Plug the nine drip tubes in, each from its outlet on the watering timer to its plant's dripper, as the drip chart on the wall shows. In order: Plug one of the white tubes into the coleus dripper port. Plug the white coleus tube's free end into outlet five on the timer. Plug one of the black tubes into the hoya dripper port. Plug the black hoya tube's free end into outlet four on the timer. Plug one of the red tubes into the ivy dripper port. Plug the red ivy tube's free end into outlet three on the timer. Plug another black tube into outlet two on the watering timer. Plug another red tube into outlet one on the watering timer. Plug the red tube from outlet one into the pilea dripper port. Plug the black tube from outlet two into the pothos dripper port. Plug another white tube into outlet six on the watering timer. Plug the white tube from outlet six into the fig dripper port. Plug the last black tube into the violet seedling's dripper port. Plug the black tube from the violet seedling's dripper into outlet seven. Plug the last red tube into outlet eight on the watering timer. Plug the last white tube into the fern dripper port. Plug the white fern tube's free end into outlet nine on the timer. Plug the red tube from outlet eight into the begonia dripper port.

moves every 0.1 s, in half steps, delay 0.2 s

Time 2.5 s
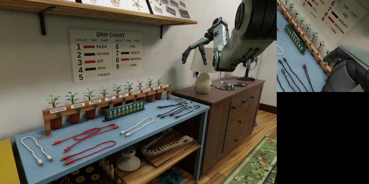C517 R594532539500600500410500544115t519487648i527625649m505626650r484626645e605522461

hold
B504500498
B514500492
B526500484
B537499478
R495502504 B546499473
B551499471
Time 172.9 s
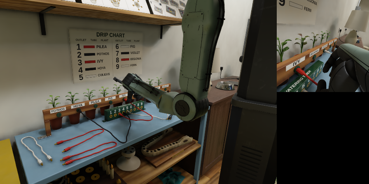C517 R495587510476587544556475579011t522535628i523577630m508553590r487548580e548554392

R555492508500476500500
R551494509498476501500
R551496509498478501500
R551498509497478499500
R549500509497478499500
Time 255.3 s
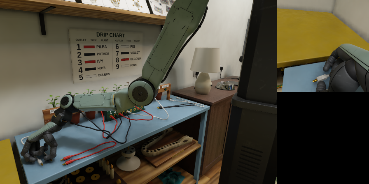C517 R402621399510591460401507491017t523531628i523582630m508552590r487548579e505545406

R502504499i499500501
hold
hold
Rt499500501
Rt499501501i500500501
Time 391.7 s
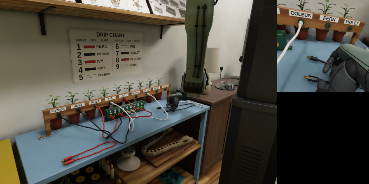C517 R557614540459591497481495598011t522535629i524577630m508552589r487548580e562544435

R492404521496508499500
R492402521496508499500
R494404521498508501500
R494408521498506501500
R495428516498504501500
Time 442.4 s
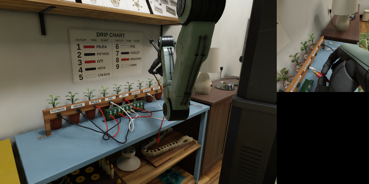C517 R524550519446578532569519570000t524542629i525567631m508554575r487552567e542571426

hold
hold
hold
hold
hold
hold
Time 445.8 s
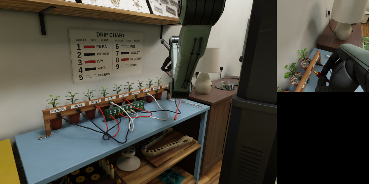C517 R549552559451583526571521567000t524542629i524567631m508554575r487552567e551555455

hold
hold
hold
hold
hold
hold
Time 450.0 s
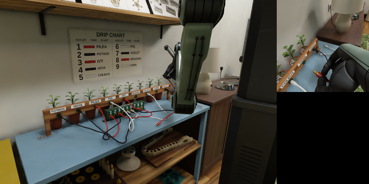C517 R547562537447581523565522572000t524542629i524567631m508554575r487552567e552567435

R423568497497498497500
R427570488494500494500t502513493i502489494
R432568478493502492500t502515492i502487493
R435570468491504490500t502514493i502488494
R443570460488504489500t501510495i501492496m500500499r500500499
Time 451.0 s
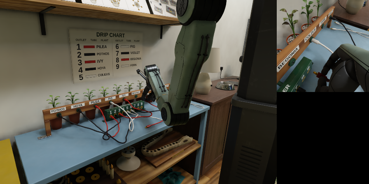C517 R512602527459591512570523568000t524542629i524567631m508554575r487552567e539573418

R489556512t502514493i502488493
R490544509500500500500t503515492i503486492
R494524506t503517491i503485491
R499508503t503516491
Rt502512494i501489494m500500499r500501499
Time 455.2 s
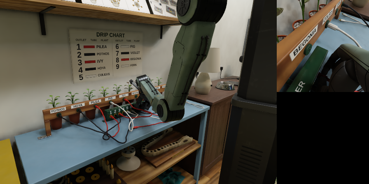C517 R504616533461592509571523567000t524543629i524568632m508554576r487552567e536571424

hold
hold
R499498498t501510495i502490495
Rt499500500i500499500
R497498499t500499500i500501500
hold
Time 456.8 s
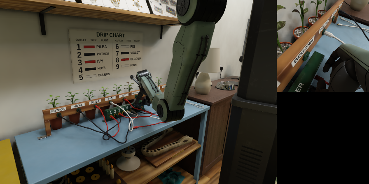C517 R505606532461592510570523567012t523535629i523578631m508553584r487550575e536571424

R500426500
R500446500
R501470502
hold
hold
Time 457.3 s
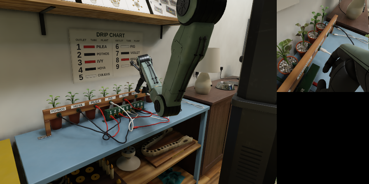C517 R505584532461592510571523567010t522536629i523577631m508552589r487548580e533568431

hold
hold
B500500498
B500500494
B500500489
B500500485
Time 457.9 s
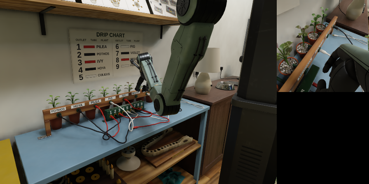C517 R506583532461592510571523567010t522536629i523577631m508552589r487548580e533568433

B500500481
B500500477
B500500473
B500500469
B500500465
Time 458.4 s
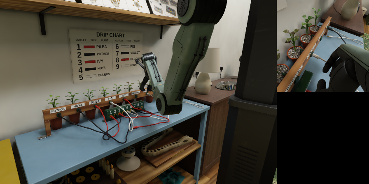C517 R517583536462592512575523562010t522536629i523577631m508552589r487548580e537568435

R502500499 B500500461
B500500458
B500500455
B500500451
B500500448
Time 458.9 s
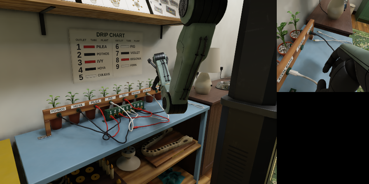C517 R537583541464592517583523551010t522536629i523577631m508552589r487548580e544568437

B500500446
B500500443
B500500440
R502500499 B500500439
B500500437
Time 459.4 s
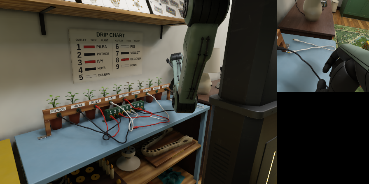C517 R570583542468592524591523534010t522536629i523577631m508552589r487548580e556568440

B500500435
B500500433
B501500432
B501500431
B500500431
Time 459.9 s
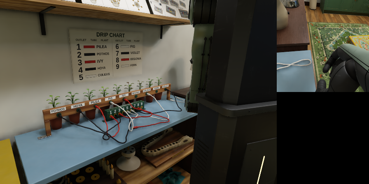C517 R614583534476592532597523507010t522536629i523577631m508552589r487548580e573568439

B500500430
B500500430
B500500430
B500500430
B500500431
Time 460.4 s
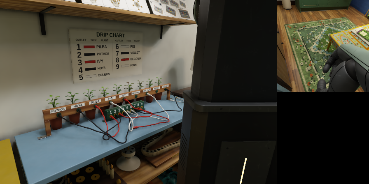C517 R649583517484592537596523484010t522536629i523577631m508552589r487548580e585568435

B500500432
B500500433
B500500434
B500500436
B500500438
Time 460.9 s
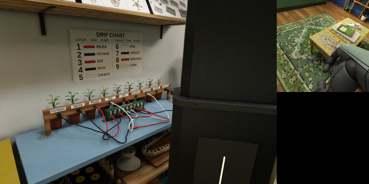C517 R682583489494592540588523459010t522536629i523577631m508552589r487548580e599568427

B500500440
B500500442
B500500444
B500500447
B500500451
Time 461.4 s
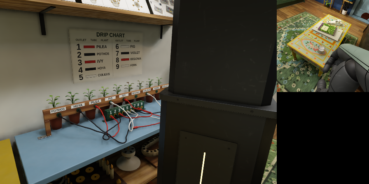C517 R706583455505592540575523438010t522536629i523577631m508552589r487548580e610568415

B500500454
R501500502 B500500457
B500500460
B500500464
B500500468
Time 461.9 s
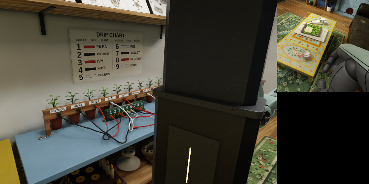C517 R716583430512592539563523426010t522536629i523577631m508552589r487548580e615568408

R498498501 B500500472
B500500476
R499500503 B500500480
B500500483
B500500488
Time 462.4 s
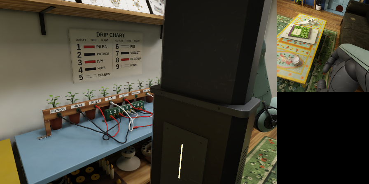C517 R721583411516592537554523419010t522536629i523577631m508552589r487548580e617568402

B500500492
hold
B506500499
B518500501
R503502503498500501500 B532500501
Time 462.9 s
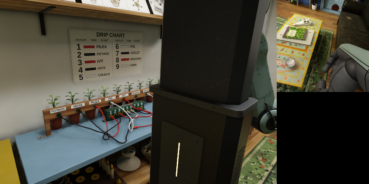C517 R722583405518592536550523417010t522536629i523577631m508552589r487548580e619568400

B542500500
B547500500
B548500500
R497498499 B543500500
B533500500
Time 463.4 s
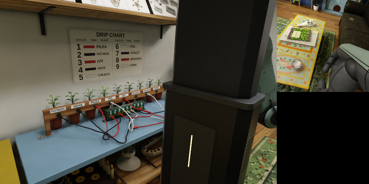C517 R737583419517592535551523417010t522536629i523577631m508552589r487548580e636568415

B520500500
B507500501
B500500506
B499500514
B500500522
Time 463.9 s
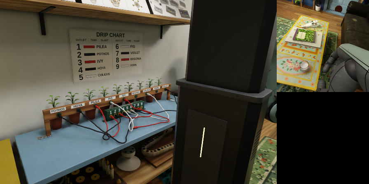C517 R747583428517592535551523417010t522536629i523577631m508552589r487548580e643568422

R502502506 B500500530
B500500537
B500500544
R498498501 B500500550
B501500556
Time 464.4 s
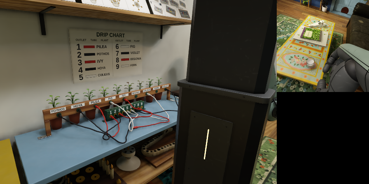C517 R744583442514592537558523422010t522536629i523577631m508552589r487548580e641568427

B502500559
B502500562
B501500564
B500500565
B499500565
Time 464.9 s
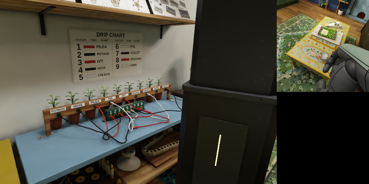C517 R729582478505592540575523438010t522536629i523577631m508552589r487548580e634567441

B499500565
B499500562
B499500560
B499500557
B500500552
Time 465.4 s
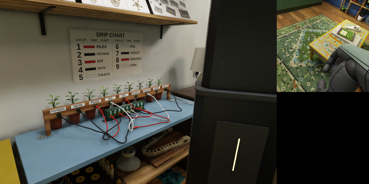C517 R706583511495592539588523458010t522536629i523577631m508552589r487548580e623567452

B500500546
R503504501 B500500540
B500500533
B500500526
B500500518
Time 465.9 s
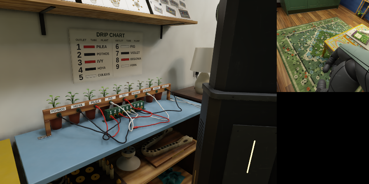C517 R685583531488592538594522475010t522536629i523577631m508552589r487548580e614567457

R504502499 B501500510
hold
hold
R471504520499488498500 B500500500
R439506540501476496500
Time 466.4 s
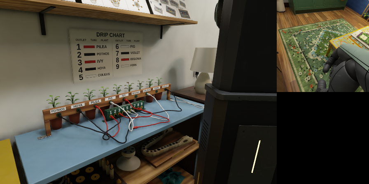C517 R679583535486592537595522480010t522536629i523577631m508552589r487548580e612567458

R420506553502468493500
R413506557502464493500
R412504560503464495500
R412504560503464497500
R413506557503464497500
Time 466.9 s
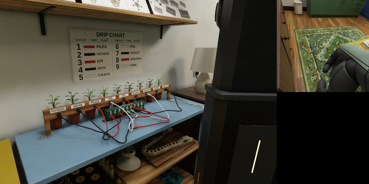C517 R659583547482592534598517506010t522536629i523577631m508552589r487548580e604569458

R413506557505464496500
R414504559505464496500
R412504560505464496500
R414504559505464496500
R414504559506462498500
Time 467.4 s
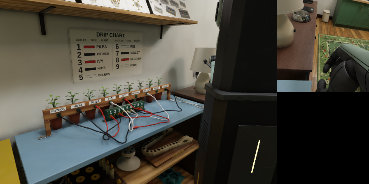C517 R634583563476593529591512539010t522536629i523577631m508552589r487548580e598569460

R414506559508462498500
R415512557508464498500
R417522556508464498500
R421530555508466499500
R428544550507468502500
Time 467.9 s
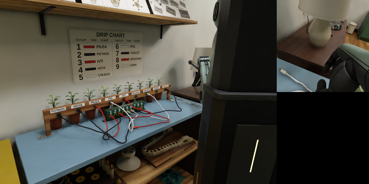C517 R608585578470592524572506569010t522536629i523577631m508552589r487548580e594567465

R437558546506470500500
R445570539506474500500
R457572531507480502500
R475568519505488503500
R487560511503494501500
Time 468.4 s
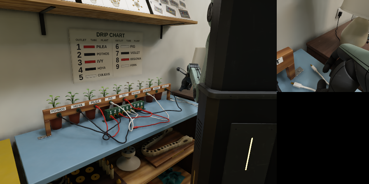C517 R587600592465592518549501587010t522536629i523577631m508552589r487548580e592566468

R494538506
hold
hold
hold
hold
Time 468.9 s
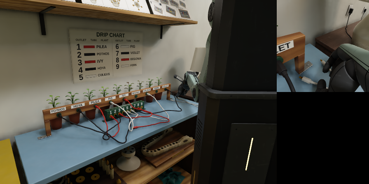C517 R583610594464592518545500589010t522536629i523577631m508552589r487548580e591566468

hold
R505504503
R505506503
hold
hold
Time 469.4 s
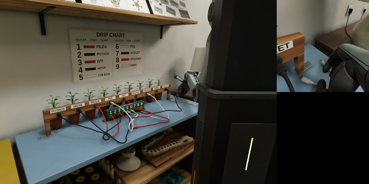C517 R584610594464592518546500589010t522536629i523577631m508552589r487548580e591566469

R482520508
R461538517501500502500
R457546518
R467544515
R480538511
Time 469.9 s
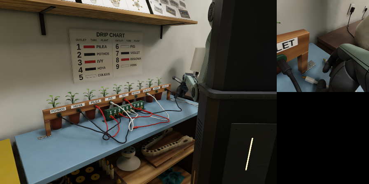C517 R578615596463591518545500589010t522536629i523577631m508552589r487548580e589565471

R493532504
R500520500
hold
hold
Rt500502500i501496500
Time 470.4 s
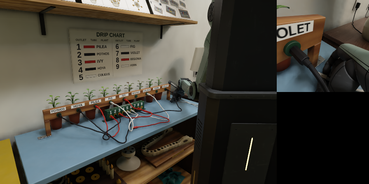C517 R574622598463591519545500589010t522536629i523577631m508552589r487548580e588564473

Rt500503500i501495500
Ri501495500
Rt499503500i500495500
Rt499502500i500495500
Rt499502500i500495500
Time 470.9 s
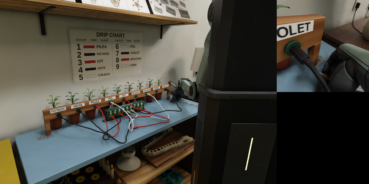C517 R574622598463591519546500589005t523538628i524572631m508552589r487548580e588564472

Rt500499500i500499500
Rt500505498i501494497m500500499r500500498
Rt501512494i502488493m500500496r500500496
Rt502518491i504483489
Rt502515493i503486492m500500496r500500496
